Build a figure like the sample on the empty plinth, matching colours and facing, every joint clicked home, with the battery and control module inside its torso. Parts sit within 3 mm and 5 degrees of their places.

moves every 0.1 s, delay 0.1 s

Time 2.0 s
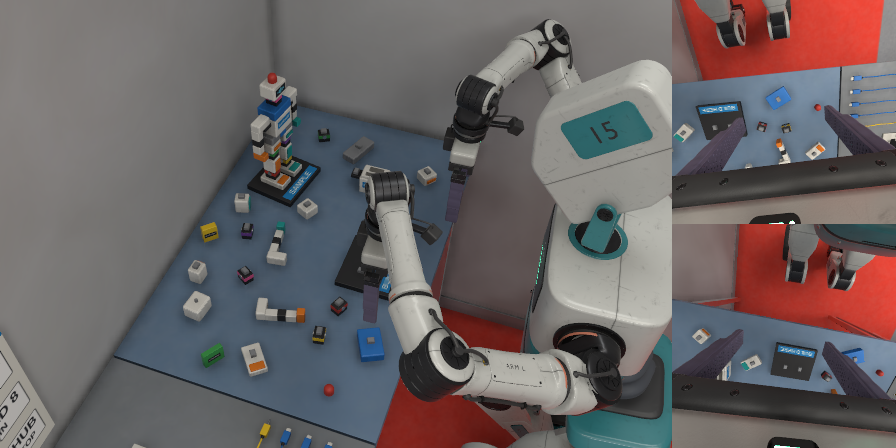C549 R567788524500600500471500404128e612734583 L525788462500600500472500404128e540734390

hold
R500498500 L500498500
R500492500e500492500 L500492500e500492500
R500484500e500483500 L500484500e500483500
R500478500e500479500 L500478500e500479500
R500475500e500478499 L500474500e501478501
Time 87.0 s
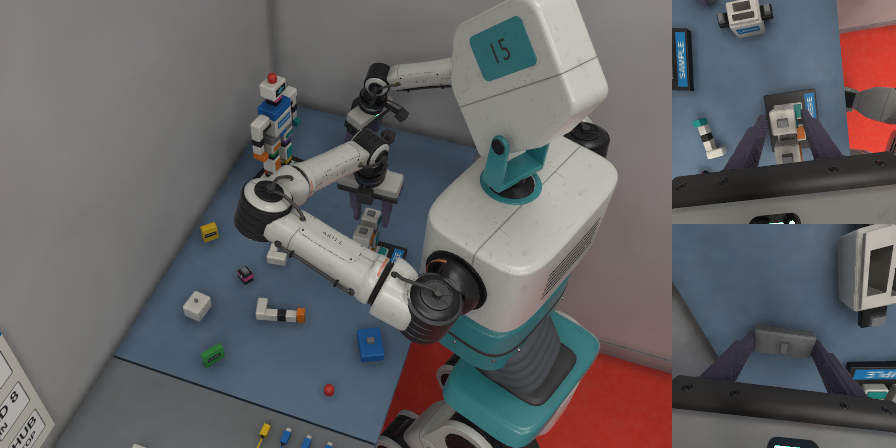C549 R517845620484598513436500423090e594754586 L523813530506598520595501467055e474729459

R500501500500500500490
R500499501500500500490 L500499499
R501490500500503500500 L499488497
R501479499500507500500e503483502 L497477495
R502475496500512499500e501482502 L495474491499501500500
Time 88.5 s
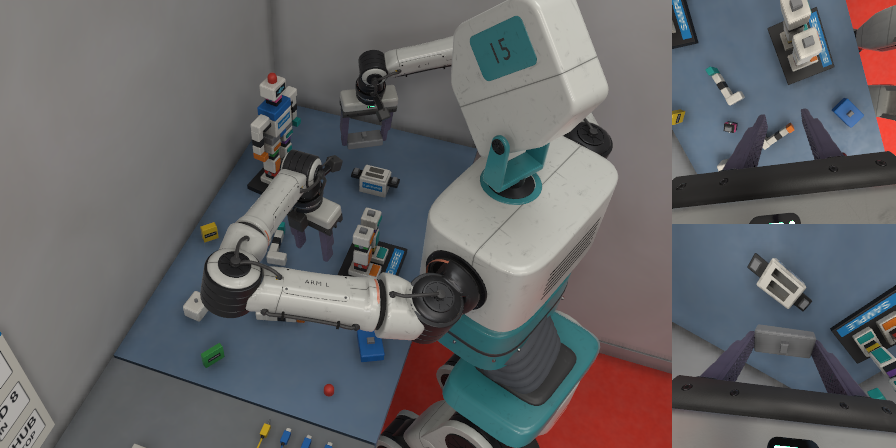C549 R520820603497598521401500484089e596737587 L490805498507599511584500446055e465728421

R502486477499518500500 L460514468497507502500e502509469
R502486477500519500500 L459514468497507502500
R503487477500519500500 L459513468498508503500
R502488476500518500500 L459514468497508503500
R502489475500518500500 L459515469497507502500
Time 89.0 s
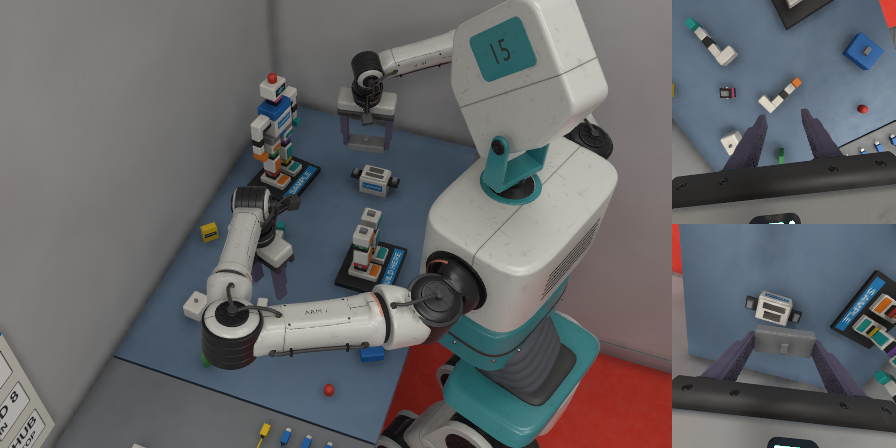C549 R522813591504598521402500520089e593732585 L468813480505600506575500434055e466735403

R502490476500519500500 L459516470498507502500
R502490475499519500500e490490494 L459516470498508503500
R501490475499518500500 L461516472498508503500
R502491475500518499500 L465516476498507502500
R501492474500519499500 L474515482498505502500
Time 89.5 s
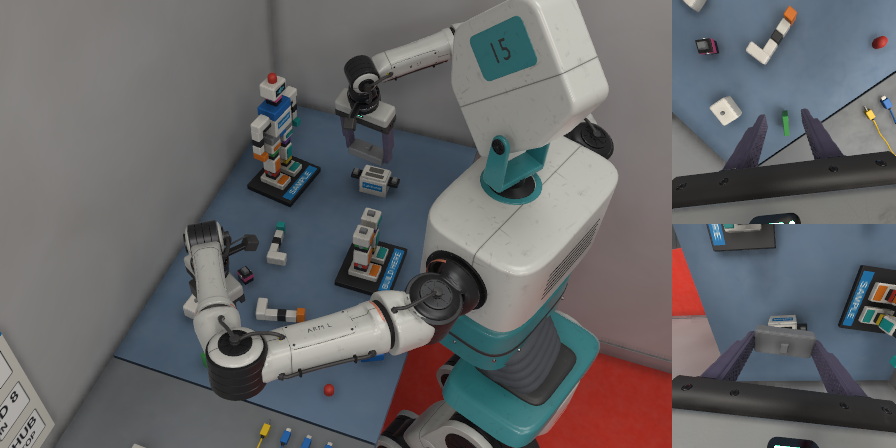C549 R523807577511598518415500553089e588727582 L446822464502600502565500424055e469739393

R501492473500519500500 L483512488499504502500
R501492474500518500500 L491507494
R501493474500518500500
R500494473499519500500
R500494473499519500500
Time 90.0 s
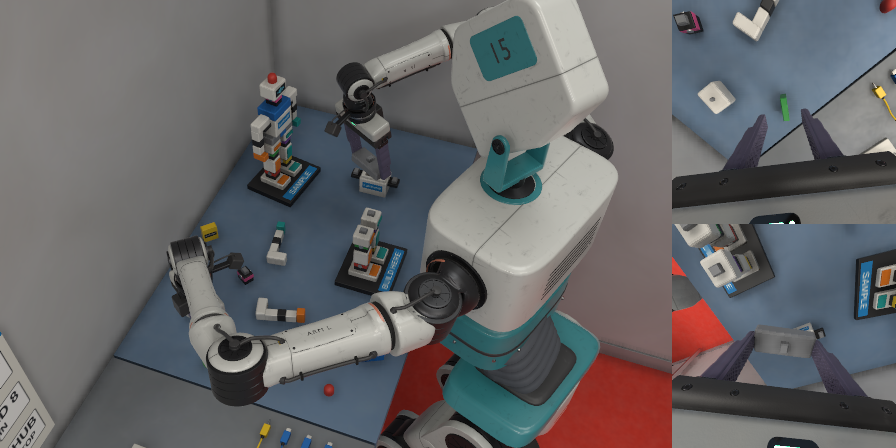C549 R524803562517598513440500580089e582724579 L440826459501600500561500421055e469741392

R499494473500518500500
R499496473500518500500
R499497473500518500500
R499497473500518500500
R499498473500519500500
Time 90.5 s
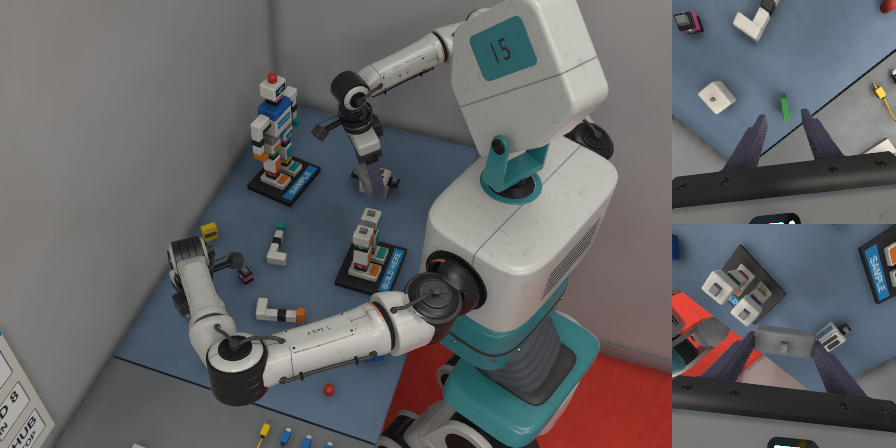C549 R523800547520598506471500596089e577723575 L440826459500600500561500421055e469741392

R498499473499519500500
R497499473499518500500e492495492
R497500474500518500500
R498502475500519500500
R497504475500519500500
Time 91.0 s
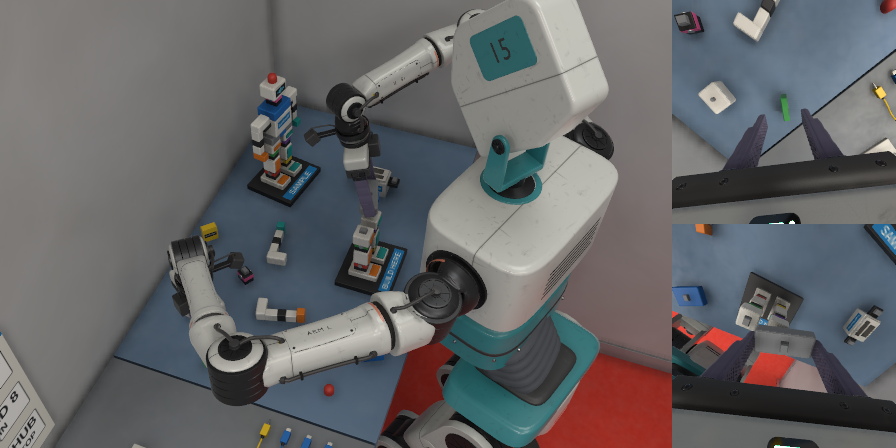C549 R522800532521598499507500600089e572720570 L440826459500600500561500421055e469741392

R497507478500518500500
R498509483500516500500
R499506490499509500500
hold
R500499500500501501500
